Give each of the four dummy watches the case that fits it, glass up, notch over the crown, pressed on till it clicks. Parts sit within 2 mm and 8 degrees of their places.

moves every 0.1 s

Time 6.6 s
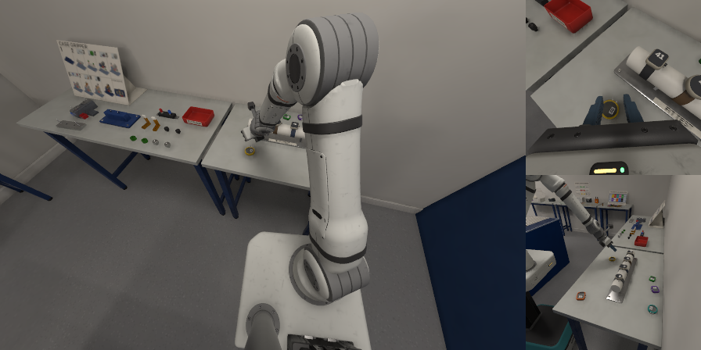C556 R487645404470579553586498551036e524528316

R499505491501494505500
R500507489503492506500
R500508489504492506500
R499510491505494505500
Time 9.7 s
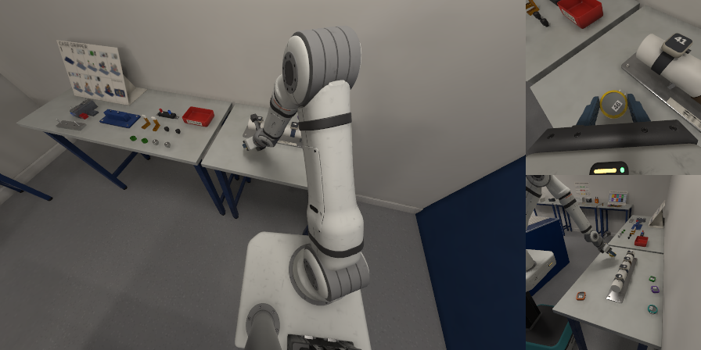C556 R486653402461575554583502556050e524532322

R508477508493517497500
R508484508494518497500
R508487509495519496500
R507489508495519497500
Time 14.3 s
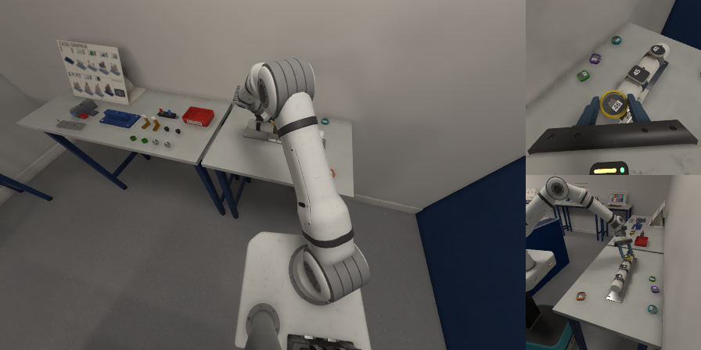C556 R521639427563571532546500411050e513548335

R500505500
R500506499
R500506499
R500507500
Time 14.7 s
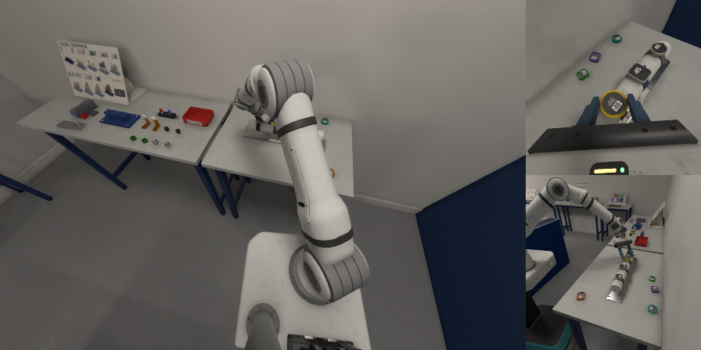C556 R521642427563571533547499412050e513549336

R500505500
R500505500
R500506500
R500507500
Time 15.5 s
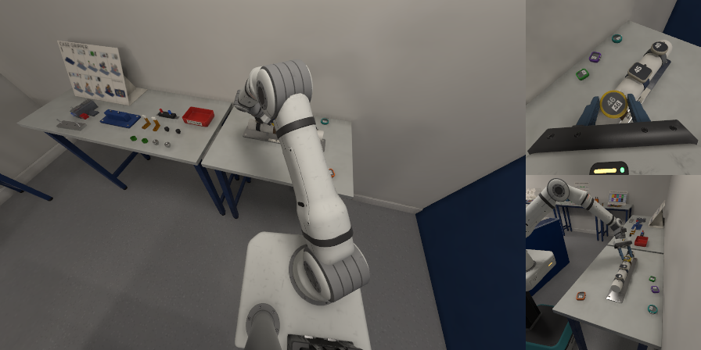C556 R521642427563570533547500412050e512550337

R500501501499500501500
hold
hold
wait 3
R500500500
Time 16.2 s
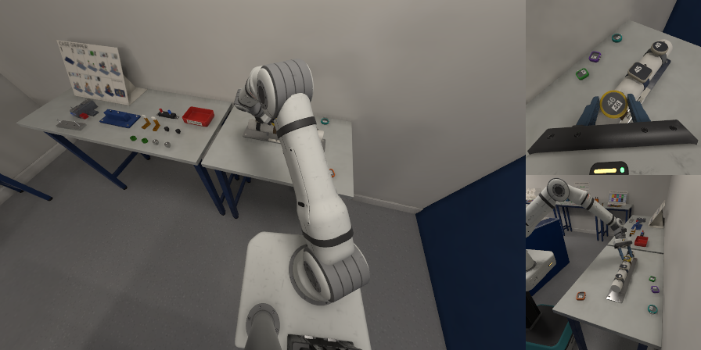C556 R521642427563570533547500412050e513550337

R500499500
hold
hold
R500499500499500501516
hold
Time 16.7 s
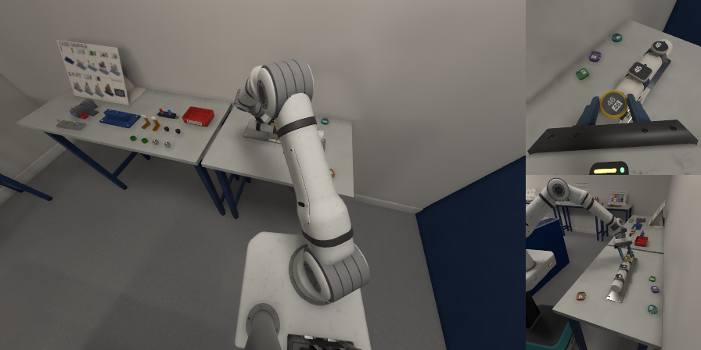C556 R521642427562571533547500412050e513549336

R500500500500500500500
hold
hold
hold
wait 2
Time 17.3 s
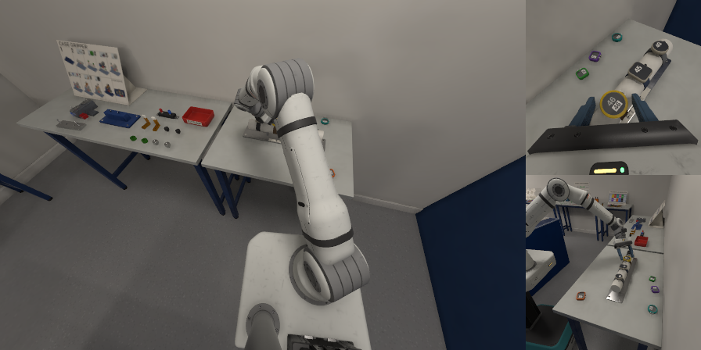C556 R521642427562571533547500412066e513549336

R500488500
R501476502501498499503
R507470507504493497500
R514473513506488495500
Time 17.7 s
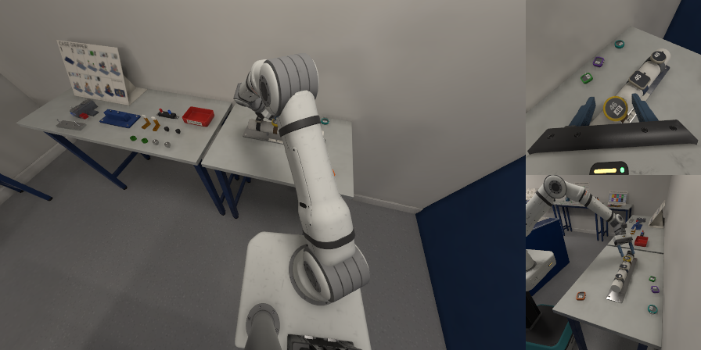C556 R522634428562569537551501414066e515545333

R518483518507485494500
R518493519507483495500
R518500519506482496500
R518503519505481497500
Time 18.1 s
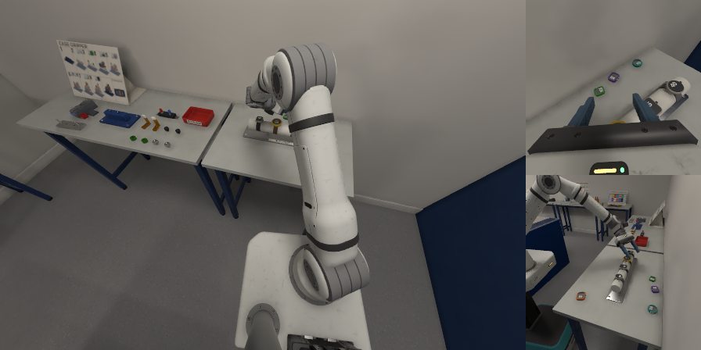C556 R530630436555560558570504429069e521541331

R519506519504481499500
R519508519503481500500
R519510519501480501500
R519513519499480502500
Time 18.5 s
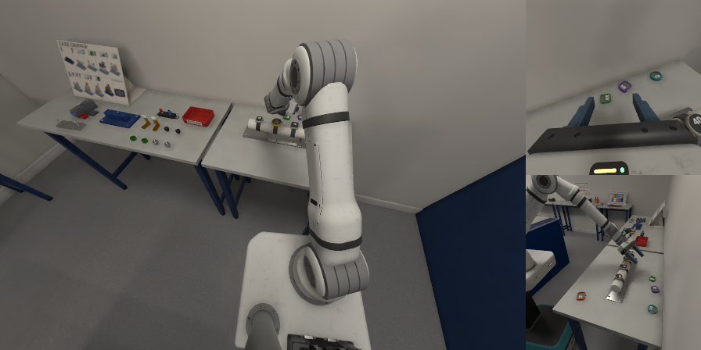C556 R538633445537556574587506452069e529540332

R520515518496481502500
R521516518495482502500
R521517518493482501500
R522518518491482500500
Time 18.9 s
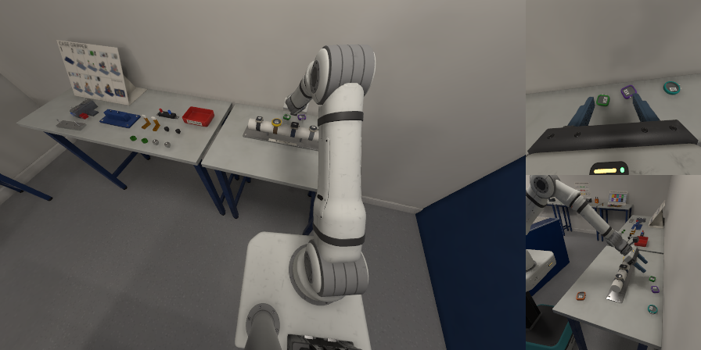C556 R546639451517562577596506474069e540544337

R523517518491483499500
R522518517492483498500
R519518516493484498500
R516517514495487498500
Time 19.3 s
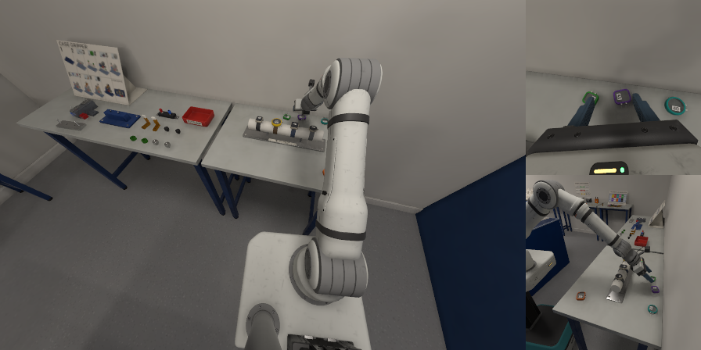C556 R556648460498572569600501502069e550553344

R512516510497491499500
R508515507498494499500
R504509504
hold
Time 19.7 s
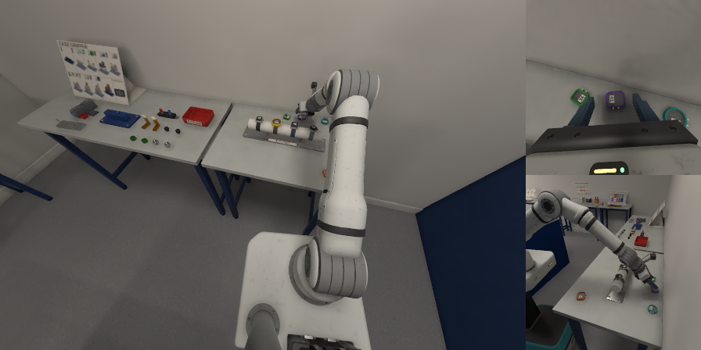C556 R560655463492574566599500511069e554559348

R499499500500500500500
hold
R500500500
R500500500500500500490
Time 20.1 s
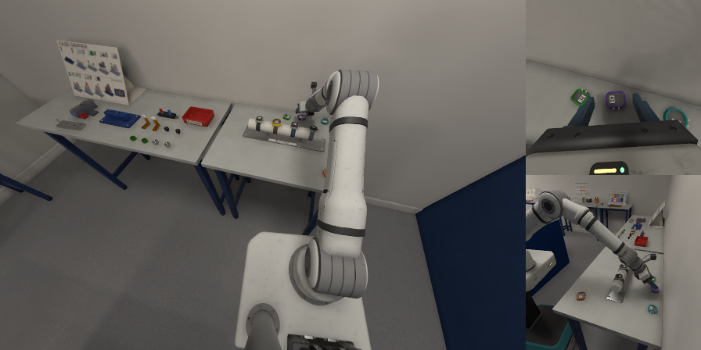C556 R560655463492575566599500511069e554559348

R500503503
R501508507
R500514510
R500517511500501500500
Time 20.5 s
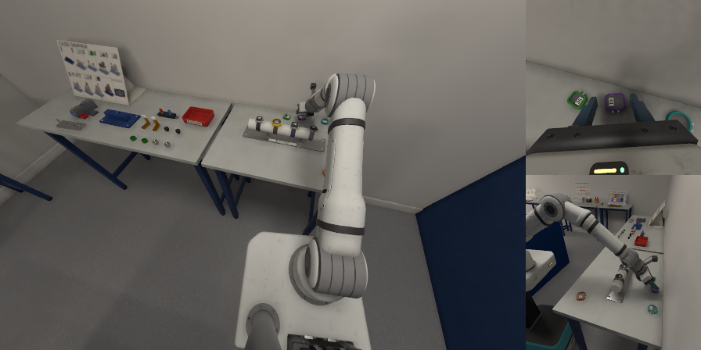C556 R560658466492575566599500511059e554563350

R500517507
R500515503
R500511501
R500508500500500500471
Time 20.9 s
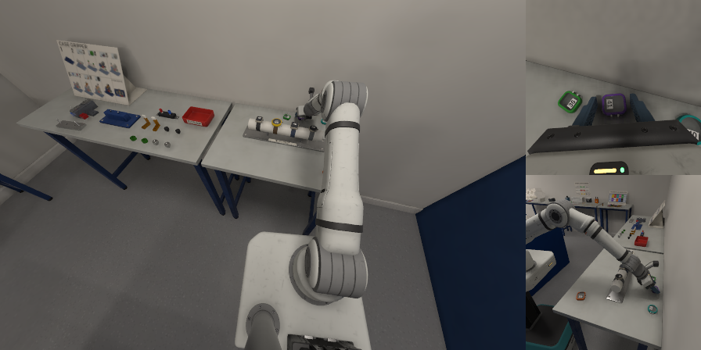C556 R560665468493575566599500511059e554569353

R500504500
R500502499
hold
hold
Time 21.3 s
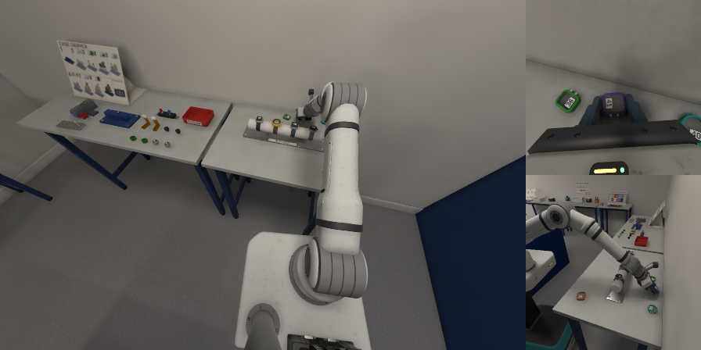C556 R560666468493575566599500511045e554569353

R500500500
hold
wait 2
R499490495
R495479489500498500500
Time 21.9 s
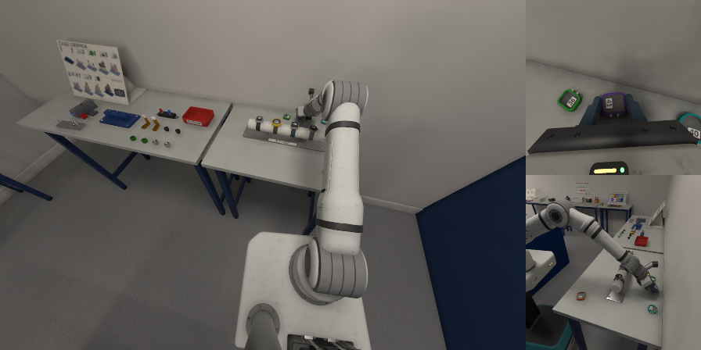C556 R560665467493575566599500511044e554568352

R487470481498493499500
R479468475496487499500
R475470475496484499500
R475475476496482499500
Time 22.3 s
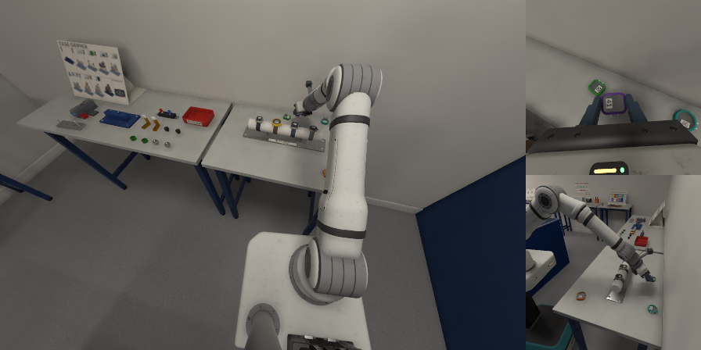C556 R550651457482578561596499529044e552555346

R475479478496481500500
R475480480497481500500
R475481480498481500500
R476482481498481501500
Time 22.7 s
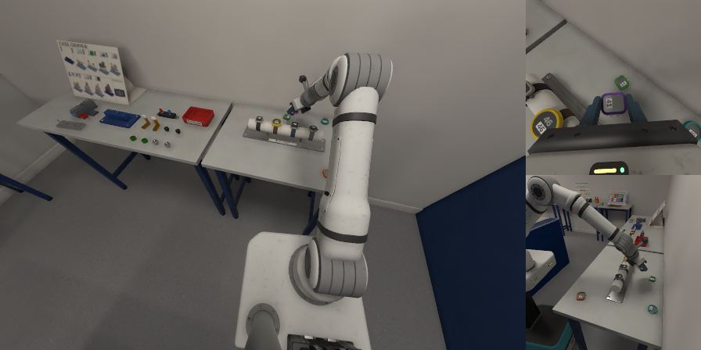C556 R540642448467580551584500555044e551548340

R476483481499482501500
R476483481500481501500
R476484481500481501500
R477485482500481501500
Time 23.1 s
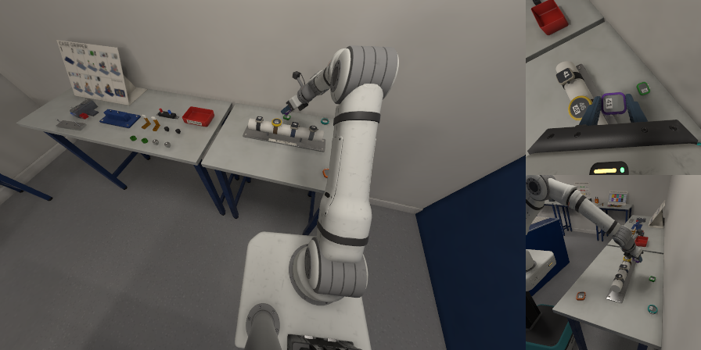C556 R531636441455579541568501573044e550544337

R477487482500482502500
R476488482501482503500
R476490483502482503500
R476494483502482503500
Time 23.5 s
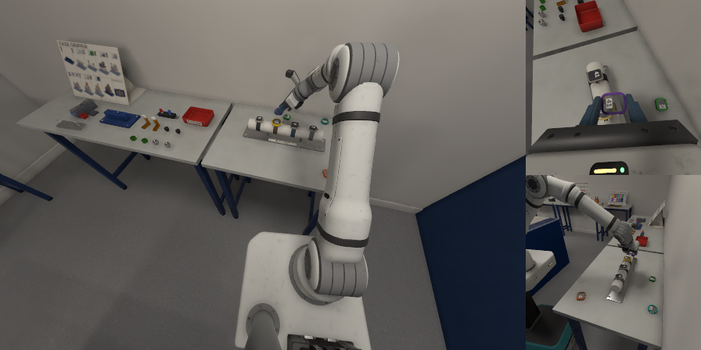C556 R519631432442577527543501590044e548542335

R477501485501484502500
R479507488501486502500
R485512494501491502500
R491514498501496501500
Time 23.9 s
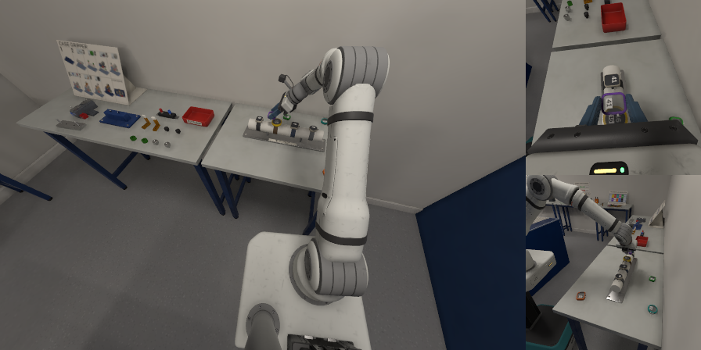C556 R512634428436575518527500596044e546544337

R496510499
hold
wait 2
R500500500
R499500500
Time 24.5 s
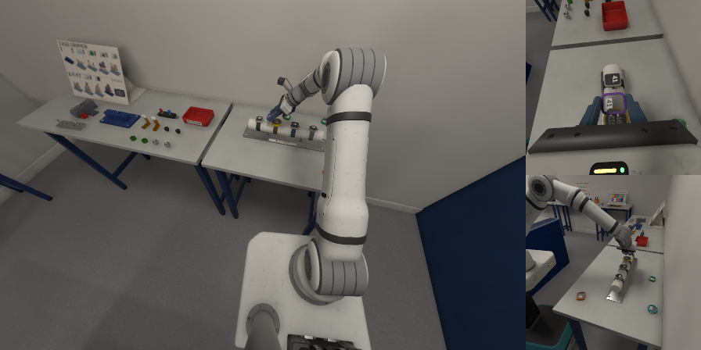C556 R511636428436575518527500596044e545545338

R493500502
R487500505
R480500506
R476500507500500501500
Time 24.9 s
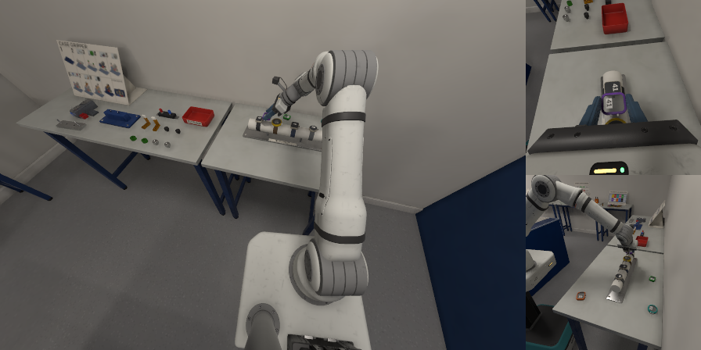C556 R504636430436575518527500596044e543546339

R476501507
R481504505
R487505503
R492506501
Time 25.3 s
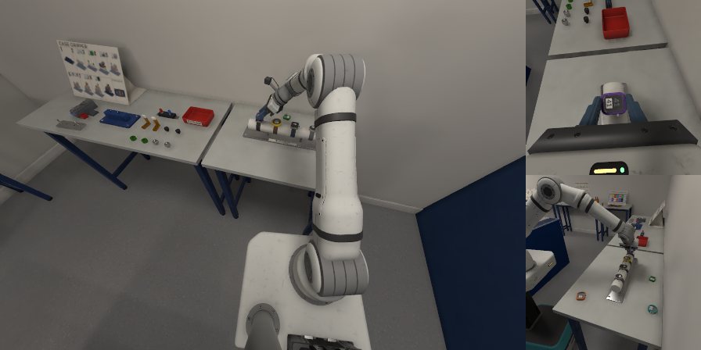C556 R497637432436575518527500596044e539549341

hold
R499501500
R500500500500499500500
R500500500
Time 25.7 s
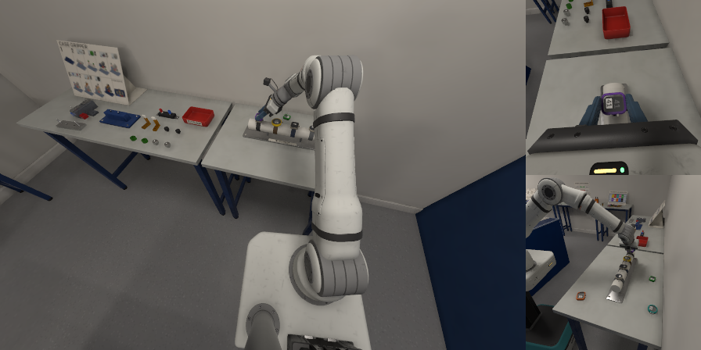C556 R496639433436575517526500597044e538549342

hold
hold
R500500500500501500500
R500501500
R500503500
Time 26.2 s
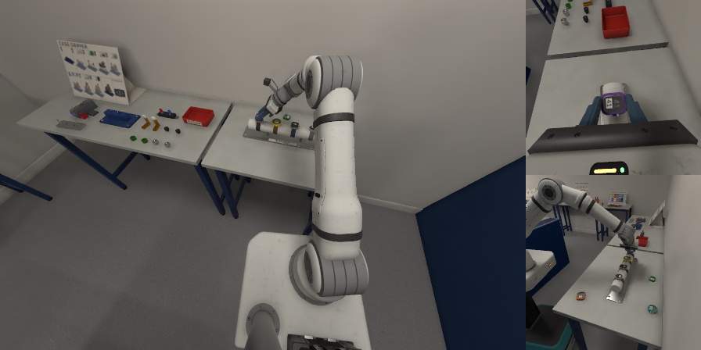C556 R496639433436575518527500596044e538550342

R500504499
R500506499
R500506500
R500506500
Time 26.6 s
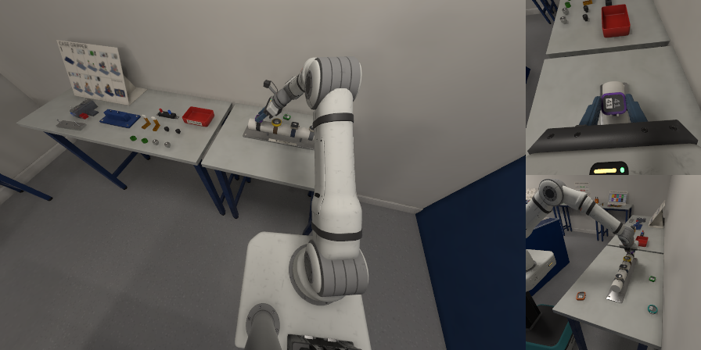C556 R496641432435574518527500596044e538551343

R501505500
R501504500
R501504500
R501505500
R501507500
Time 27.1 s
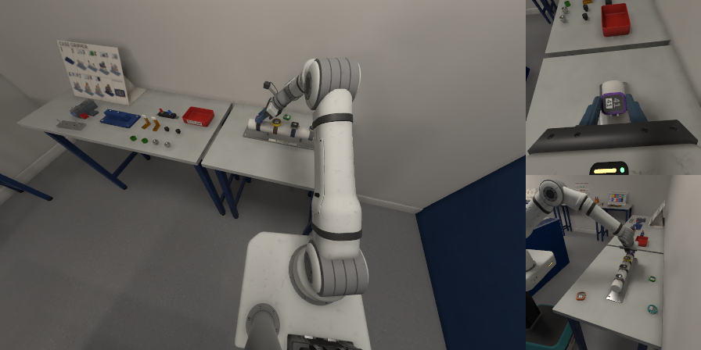C556 R496642433435574518527500596044e539551343

hold
R500508500
R500509500
R500510500
R500511500
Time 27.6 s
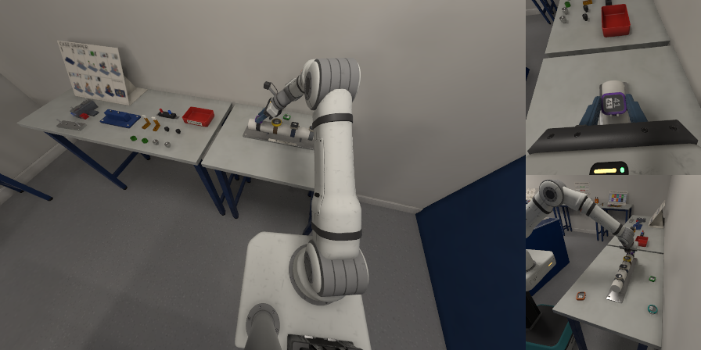C556 R496642433435574518527500596044e538551344

R501512500
hold
R500501501500500500500
R500501501499500499500
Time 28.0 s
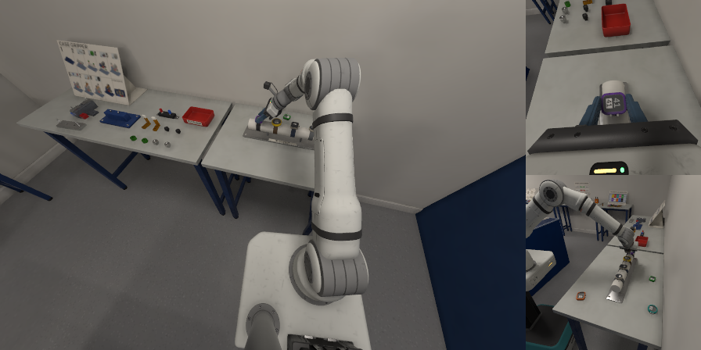C556 R496642433435574518527500596044e539551343

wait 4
R501500500
hold
R501499500
hold
hold
R501499500499501500516
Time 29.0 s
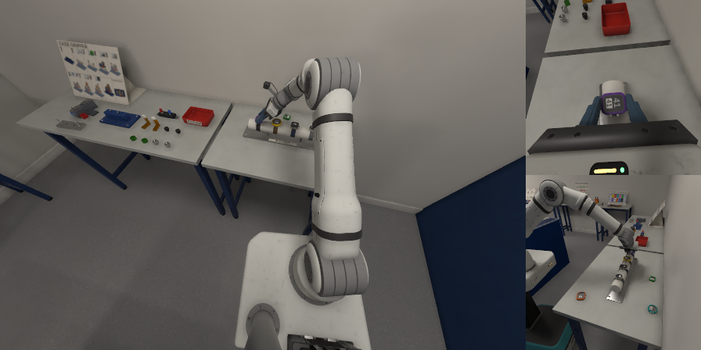C556 R496642432436574518527499596044e538551343

hold
hold
hold
hold
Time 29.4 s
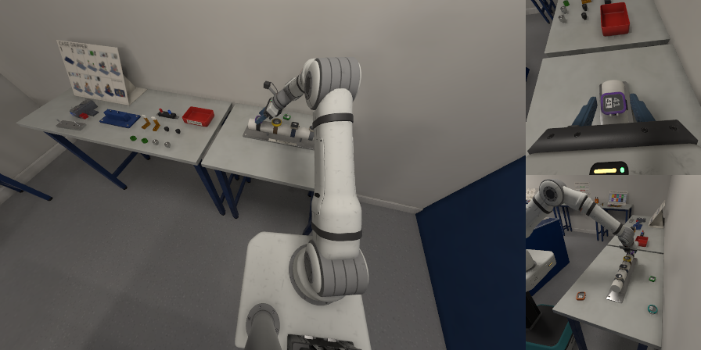C556 R497642432436575518528500596060e538551343

hold
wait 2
R501490500500500500509
R506480501500501500500
R524480504500506501500
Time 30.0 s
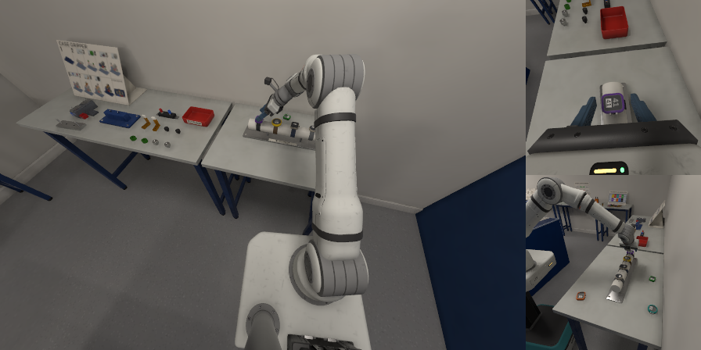C556 R499637433436575519529500596067e539549341

R542487508499511501500
R551494510499513501500
R552498510499513501500
R551501509499514502500
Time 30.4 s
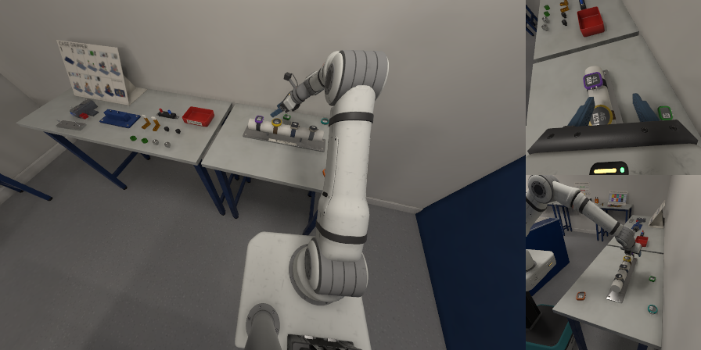C556 R520635437439574530547503588069e548546339

R552502510500514502500
R552503510501514501500
R552504510501513501500
R553504510501513501500
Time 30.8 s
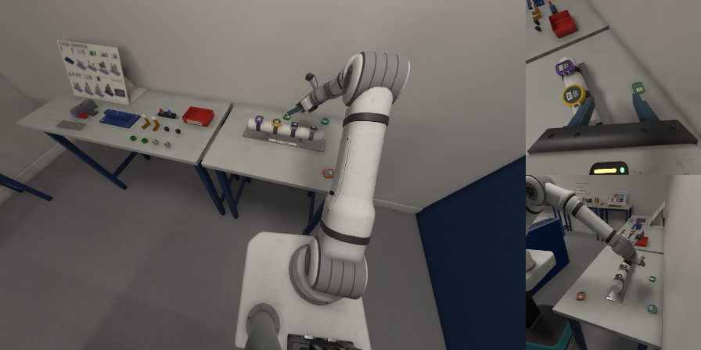C556 R543636441445572542563503577069e557547339

R553505510501513500500
R552505509502513500500
R552507509502513501500
R552509510502513501500
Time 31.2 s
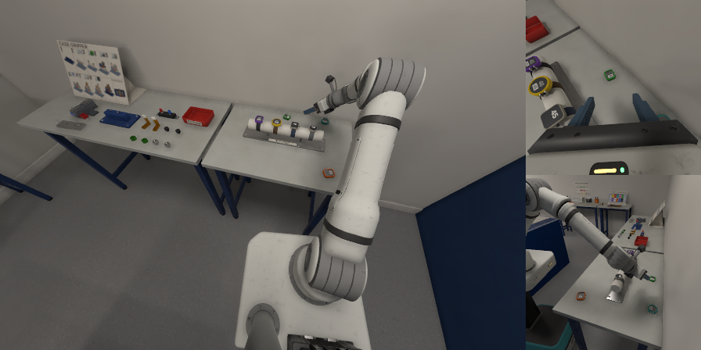C556 R565639445453570554577503564069e567550339

R552510511502512500500
R550513511503511500500
R548517511503511500500
R540521510502509500500
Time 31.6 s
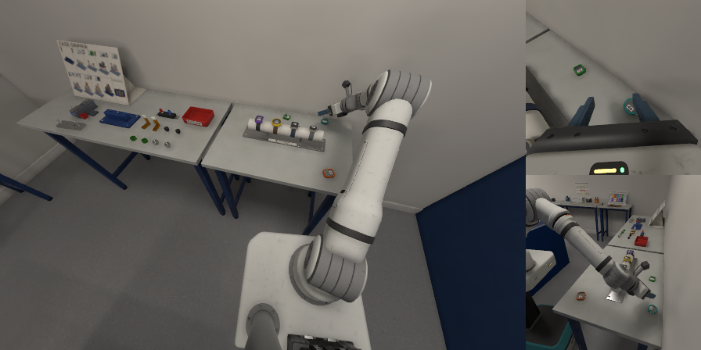C556 R586645450462568563586501551069e576557340

R530522508502507499500
R517521506
R508517504501502500500
R502510503
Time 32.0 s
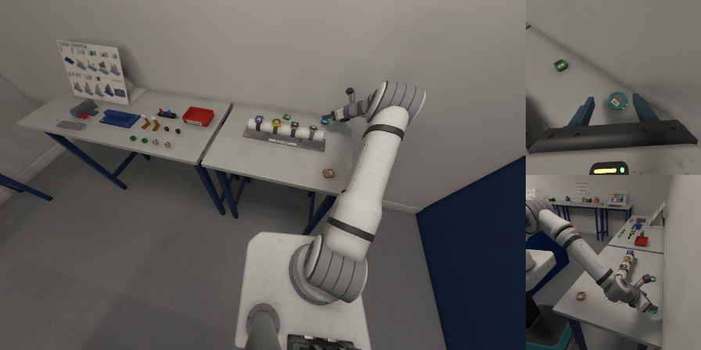C556 R593653452465567566589500546069e580564343

hold
hold
R500500499
R500501500500500500490
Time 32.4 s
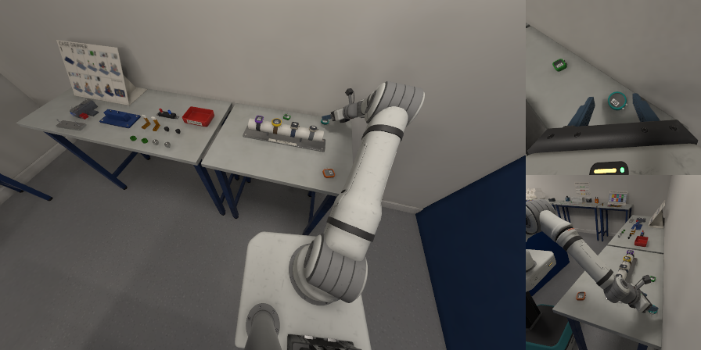C556 R593654453466567566589500546069e580565343

R499504504500498500500
R498508508500497500500
R498514512500496500500
R497517512500496500500
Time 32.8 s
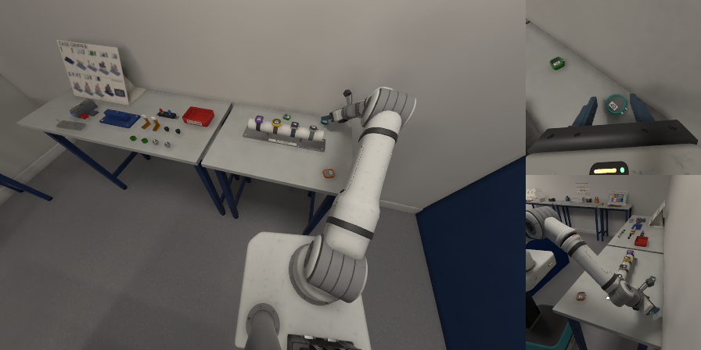C556 R592658457462567564586500550059e581570346

R498518508500497500500
R499516504500498500500
R500512501
R500509500500500500471
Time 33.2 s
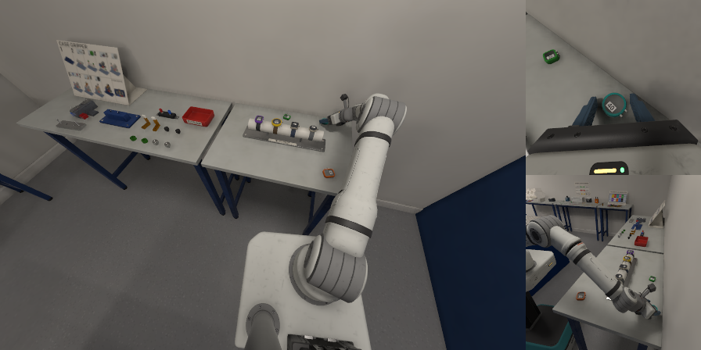C556 R592665458461567563585500553059e582577349

R500504500
R500502499
hold
hold
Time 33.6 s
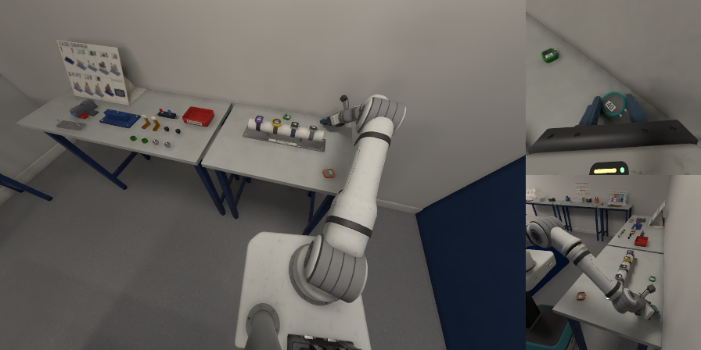C556 R592666458461567563585500552045e582578349

hold
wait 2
R500489497
R499477493
R496463485
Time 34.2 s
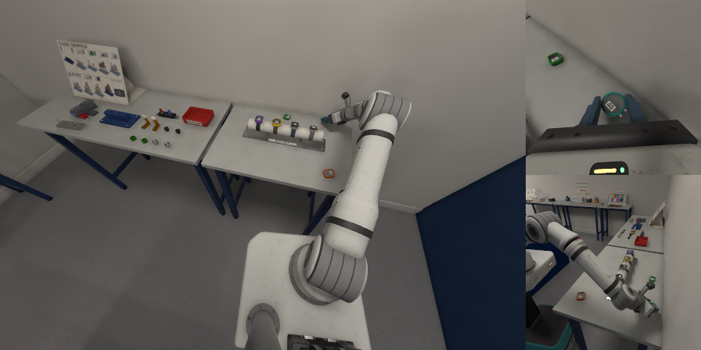C556 R591661457461567563585500552045e581574347

R494457477
R492458469500499500500
R489464462500498500500
R487470457
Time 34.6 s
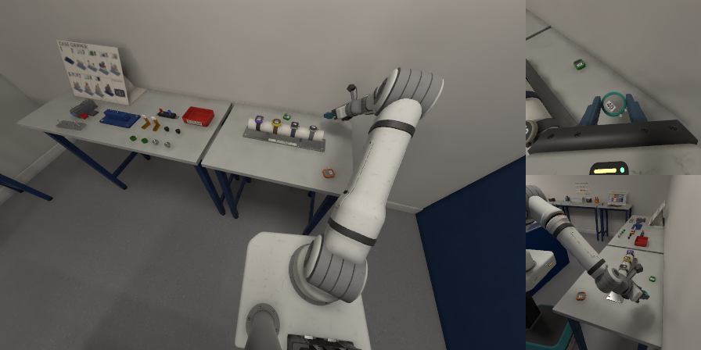C556 R587643442461567563585500553045e578554337

R486475453
R485481451499498500500
R484485451
R482489451
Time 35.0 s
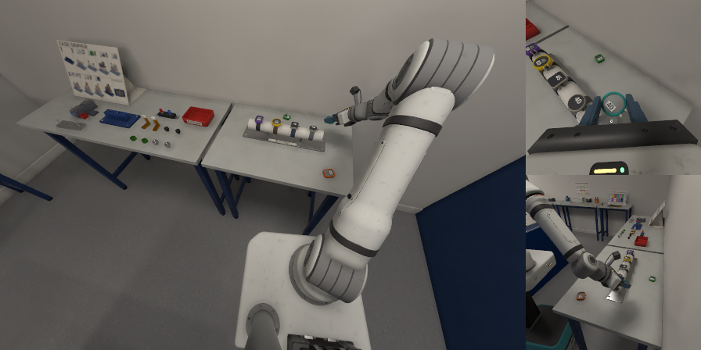C556 R581635421460567563584500554045e573538324

R480492451500499500500
R481496456
R483499464
R485504476
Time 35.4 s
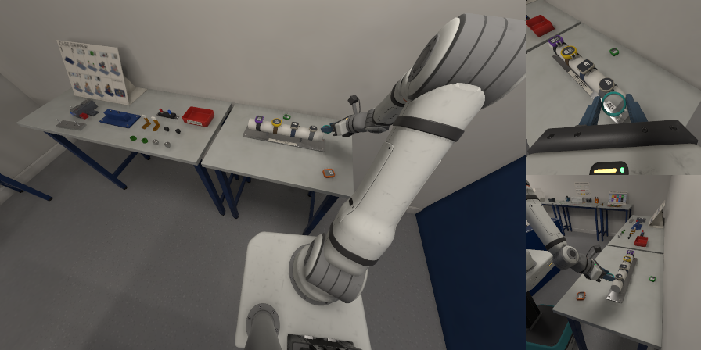C556 R573634404460567563584499554045e568528312

R488507488
R493506496
hold
hold
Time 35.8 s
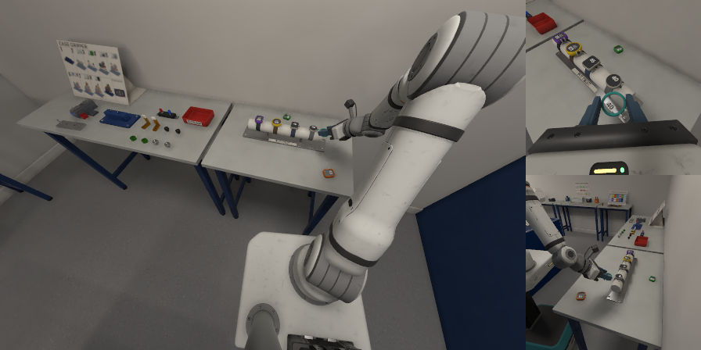C556 R571636402460567562584500555045e567527311

hold
R497500506
R493500513500499500500
R488501520
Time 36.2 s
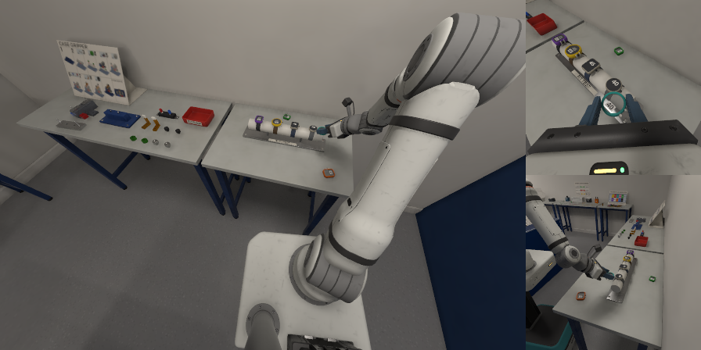C556 R569636405459567562583500555045e567528313

R486501524500499500500
R486502523
R488503518
R492505512
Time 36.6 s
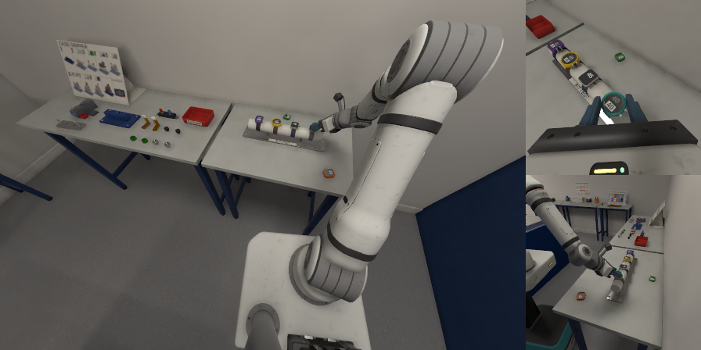C556 R564637414459567561583500556045e565531318

R495506507
hold
hold
hold
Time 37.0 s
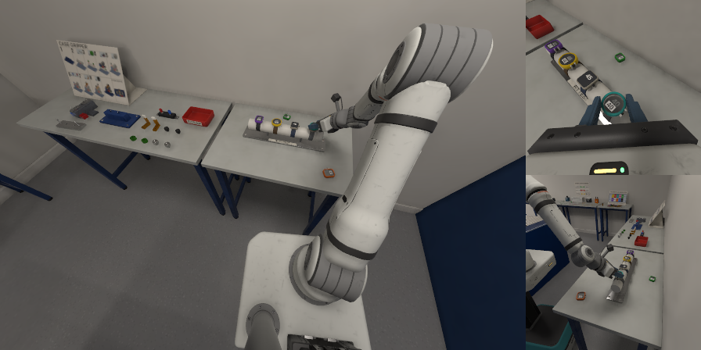C556 R562639416459567562583500556045e564532320

R500500500
hold
hold
R499501500
R499503500500499500500
